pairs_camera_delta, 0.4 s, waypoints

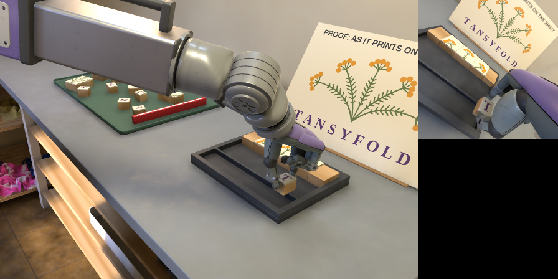R 133 67 696, -2 89 46, 79 -27 55, 9, tips 15 26 122, 15 68 123, 7 33 70, -8 28 64, -17 31 56. Base. Camera 443, 2 -89 -46

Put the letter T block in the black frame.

position x=-1 y=+0 z=+1 rotation rx=+0.0 ry=-0.5 rz=-0.2 grip=-9 thumb thumb_x=+1 thumb_y=+11 thumb_z=-3 index index_x=+1 index_y=-11 index_z=-2 middle middle_x=+0 middle_y=+0 middle_z=+0 ring ring_x=+0 ring_y=+0 ring_z=-2 little little_x=+1 little_y=-1 little_z=+2 | base forward=+0 left=+0 turn_left=+0.0
